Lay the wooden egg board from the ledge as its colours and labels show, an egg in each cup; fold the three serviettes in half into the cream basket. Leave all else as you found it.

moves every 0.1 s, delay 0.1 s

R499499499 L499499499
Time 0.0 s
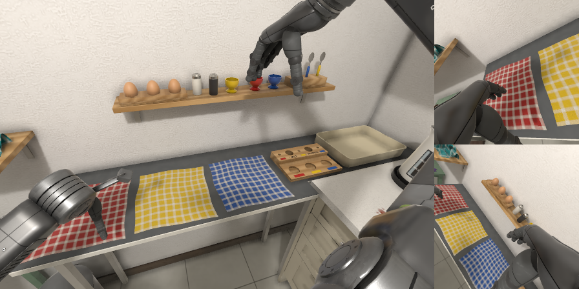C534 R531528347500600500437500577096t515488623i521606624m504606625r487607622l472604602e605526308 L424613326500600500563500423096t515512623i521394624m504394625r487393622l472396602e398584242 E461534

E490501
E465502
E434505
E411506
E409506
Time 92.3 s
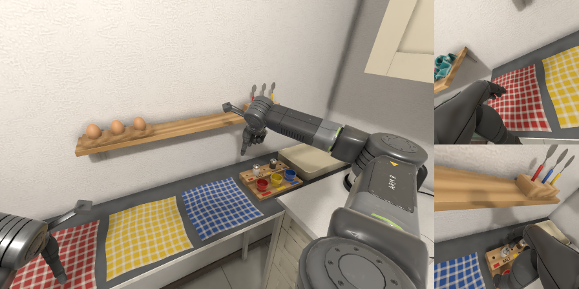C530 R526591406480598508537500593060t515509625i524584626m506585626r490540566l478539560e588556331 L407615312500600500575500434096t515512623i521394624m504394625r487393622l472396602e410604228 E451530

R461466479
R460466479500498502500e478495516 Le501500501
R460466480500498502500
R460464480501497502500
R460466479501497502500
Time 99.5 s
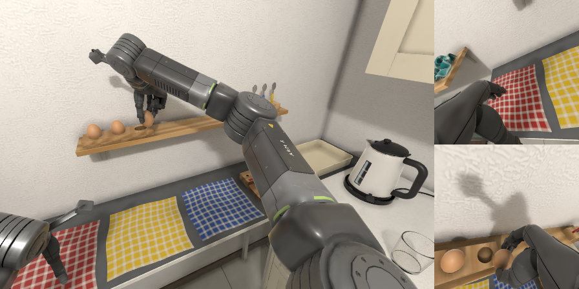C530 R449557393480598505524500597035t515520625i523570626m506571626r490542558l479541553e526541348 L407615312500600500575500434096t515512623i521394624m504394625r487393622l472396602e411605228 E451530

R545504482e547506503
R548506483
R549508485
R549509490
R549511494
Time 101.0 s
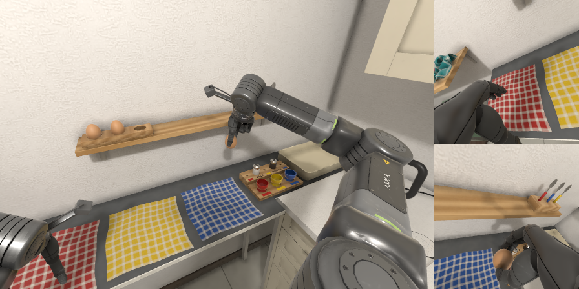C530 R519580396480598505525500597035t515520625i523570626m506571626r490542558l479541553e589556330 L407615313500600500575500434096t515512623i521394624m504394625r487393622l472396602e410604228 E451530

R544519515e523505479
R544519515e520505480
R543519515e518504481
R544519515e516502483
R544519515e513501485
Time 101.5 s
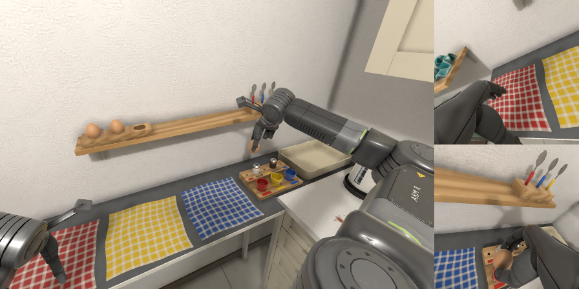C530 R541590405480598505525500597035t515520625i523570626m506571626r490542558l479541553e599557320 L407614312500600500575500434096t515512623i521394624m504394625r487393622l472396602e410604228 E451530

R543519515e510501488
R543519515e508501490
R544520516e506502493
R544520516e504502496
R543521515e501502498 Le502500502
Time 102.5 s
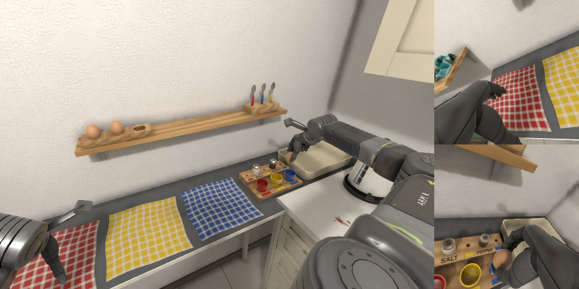C530 R583614421479598505525500597035t515520625i523570626m506571626r490542558l479541553e601560317 L407615312500600500575500434096t515512623i521394624m504394625r487393622l472396602e410605228 E451530

R506523501
R500518499
R499513499
R499506499
hold
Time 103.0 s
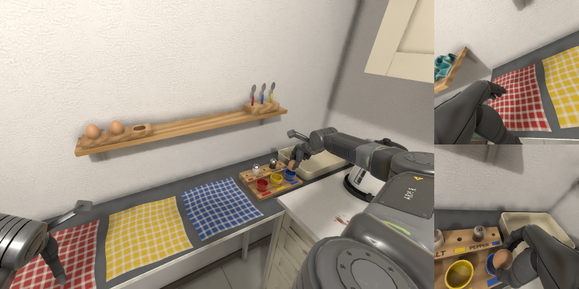C530 R586624422480598505525500597035t515520625i523570626m506571626r490542558l479541553e599560319 L406615312500600500575500434096t515512623i521394624m504394625r487393622l472396602e410605228 E451530

hold
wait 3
R498498499
R497499499
hold
hold
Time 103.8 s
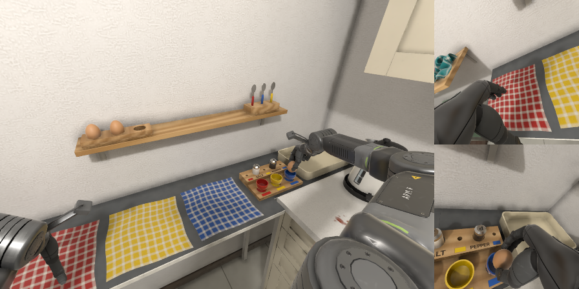C530 R585625422480598505525500597035t515520625i523570626m506571626r490542558l479541553e599560319 L406615312500600500575500434096t515512623i521394624m504394625r487393622l472396602e410605228 E451530

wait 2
R500500499
R500502500
R499503500
R499503499500499499500
R499502499
R499502499
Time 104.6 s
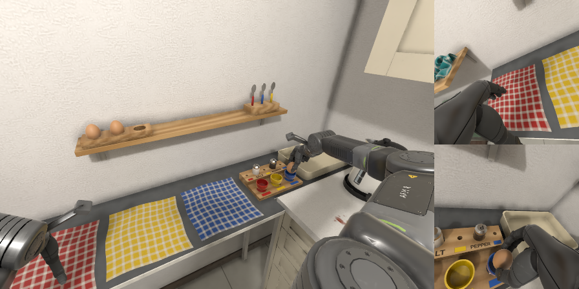C530 R586627422480598505524500597035t515520625i523570626m506571626r490542558l479541553e599560320 L406615312500600500575500434096t515512623i521394624m504394625r487393622l472396602e410605228 E451530

R499502499
R500503498
R499503498
R499502499
R499502499
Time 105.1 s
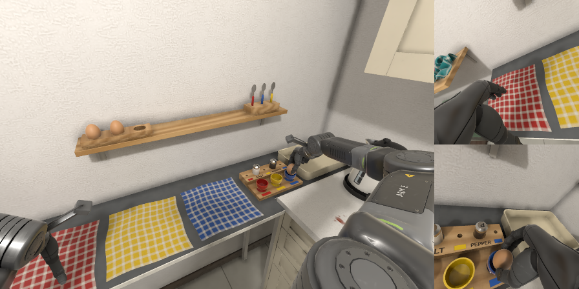C530 R585629422480598505524500597035t515520625i523570626m506571626r490542558l479541553e598560321 L406615312500600500575500434096t515512623i521394624m504394625r487393622l472396602e410605228 E451530

R499502499
R499503498
R499502498
R499502498
R499502499
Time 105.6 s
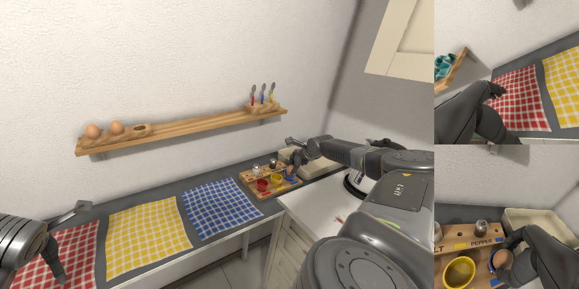C530 R586631422480598505524500597035t515520625i523570626m506571626r490542558l479541553e598560321 L406615312500600500575500434096t515512623i521394624m504394625r487393622l472396602e410605228 E451530

R499503499
hold
R499497498
hold
hold
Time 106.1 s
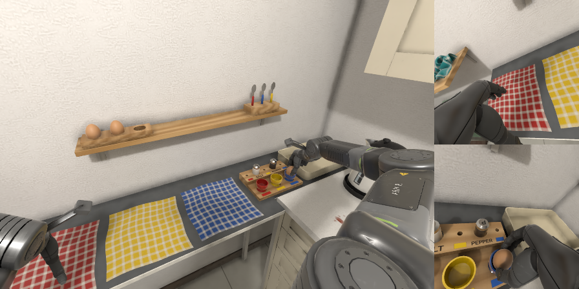C530 R586632423480598505524500597035t514521625i523570626m506571626r490542558l479541553e597560322 L406615312500600500575500434096t515512623i521394624m504394625r487393622l472396602e410605228 E451530

hold
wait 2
Rt501505499i500497499m500497499
Rt500502500i500499500m500499500
Rt500499500i500501500m500501500
Rt500499500i500502500m500502500
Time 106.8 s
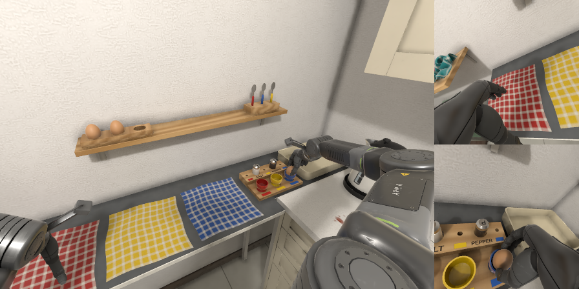C530 R585632422480598505524500597036t514520625i524570626m506571626r490542558l479541553e597560321 L406615312500600500575500434096t515512623i521394624m504394625r487393622l472396602e410605228 E451530

Rt500498500i500502500m500502500
Rt500495500i500507500m500506500r500500502l500499502
Rt500490500i500512500m500510500r500500503l500500503
Rt501493500m500509500r500500504l500500503
Rr500500503l500500503
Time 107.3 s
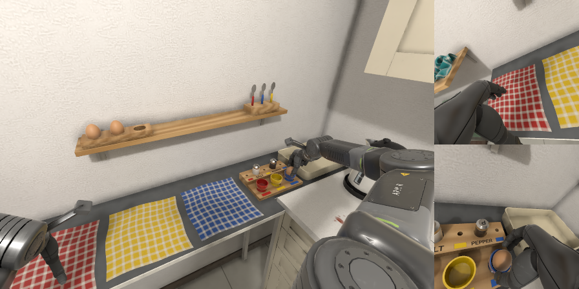C530 R586632422480598505524500597055t515511625i524582626m507582626r490542561l479541555e597560322 L406615312500600500575500434096t515512623i521394624m504394625r487393622l472396602e410605228 E451530

hold
Rr500500502l500500502
Rl500500501
Rr500500502l500499501
Rr500499501
hold
Rr500499501l501499501
hold
Rr500499501
R499494498
R499487498
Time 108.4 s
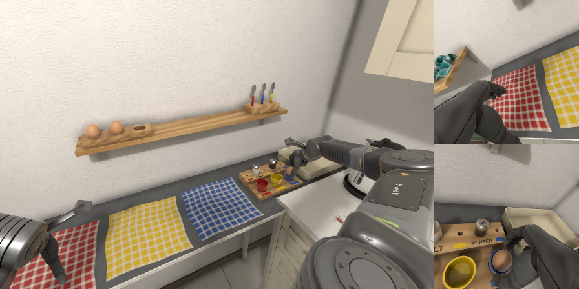C530 R585631422480598505524500597058t515510625i524583626m507583626r490540566l479539559e598560321 L407615312500600500575500434096t515512623i521394624m504394625r487393622l472396602e410605228 E451530

R499477498
R499468497500500501500
R491461495
R478459492500500501500
R464461489500500501500
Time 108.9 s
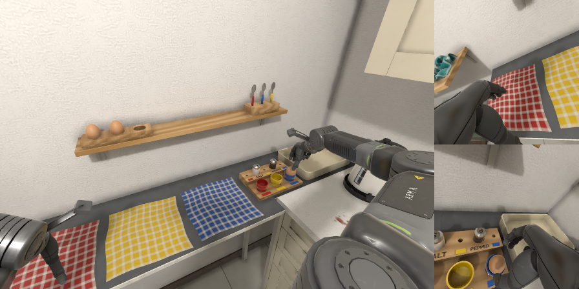C530 R583618421479598505524500597058t515510625i524583626m507583626r490540566l479539559e601559317 L406615312500600500575500434096t515512623i521394624m504394625r487393622l472396602e410605228 E451530

R456466488
R452469487501500501500
R453472487500500501500
R453471487500500502500e496501507
R452471486e493502509
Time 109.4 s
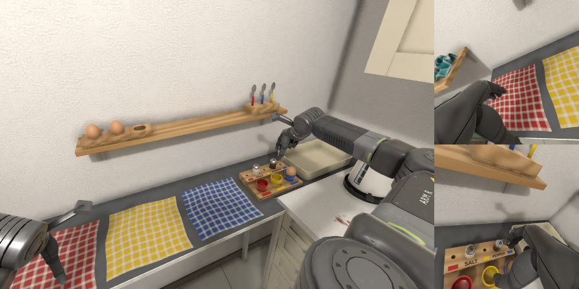C530 R562602416478597506525500597058t515510625i524583626m507583626r490540566l479539559e601557318 L407615312500600500575500434096t515512623i521394624m504394625r487393622l472396602e410605228 E451530

R452472484e492502511
R453473482500499501500
R452473481500499502500
R453474479
R453475478500499501500
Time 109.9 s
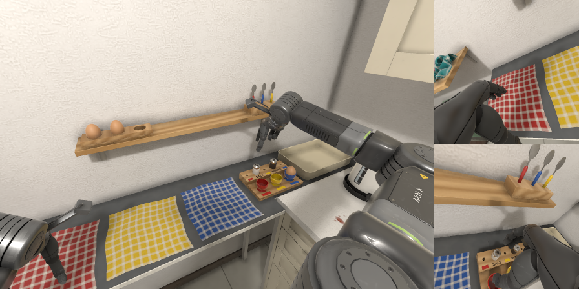C530 R538588407476597506524500597058t515510625i524583626m507583626r490540566l479539559e596557324 L407615312500600500575500434096t515512623i521394624m504394625r487393622l472396602e410605228 E451530

R454475478500499501500
R454475478500499501500
R454475478500499501500
R454475478500499501500
R453474478500499502500
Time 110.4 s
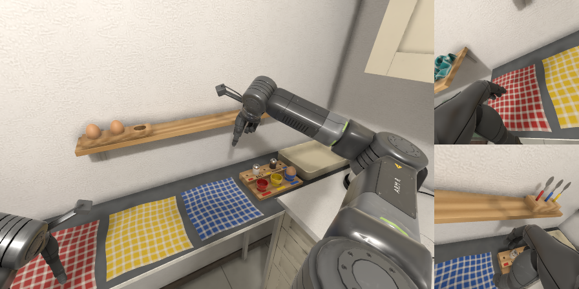C530 R515576397474596506523500597058t515510625i524583626m507583626r490540566l479539559e585555333 L407615313500600500575500434096t515512623i521394624m504394625r487393622l472396602e410605228 E451530

R453474478
R454475478e466490520
R454475477500499501500e464488519
R454474477e462485517
R454475477500499501500
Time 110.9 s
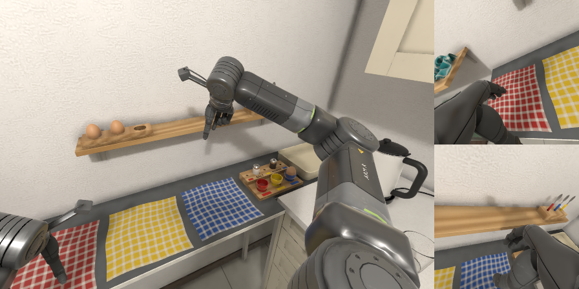C530 R491564386472596506522500598058t515510625i524583626m507583626r490540566l479539559e567550344 L407615313500600500575500434096t515512623i521394624m504394625r487393622l472396602e411605228 E451530

R453474478501500502500
R452476481
R451478485500499501500
R448481491500498499500
R446484498500498498500
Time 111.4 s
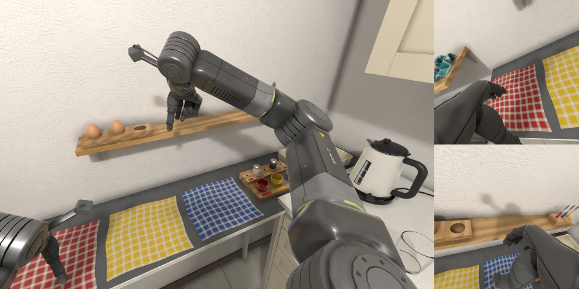C530 R467552377470595506521500598058t515510625i524583626m507583626r490540566l479539559e543542349 L407615313500600500575500434096t515512623i521394624m504394625r487393622l472396602e411605228 E451530

R446488505500499497500e447483497
R447491511500499498500e449483493
R447493516500499497500
R449496519500499497500
R452498520500499497500
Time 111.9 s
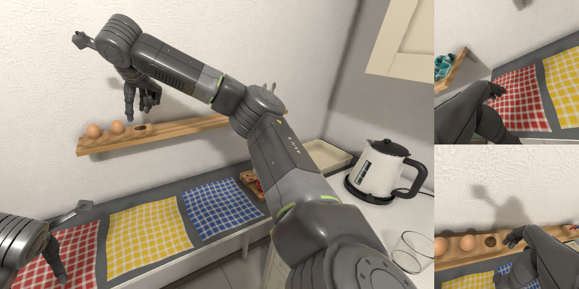C530 R443548382475597504519500598058t515510625i524583626m507583626r490540566l479539559e521536346 L407615313500600500575500434096t515512623i521394624m504394625r487393622l472396602e411605228 E451530

R457499518500499497500
R467505514
R479513509
R491518505501500500500
R498516502
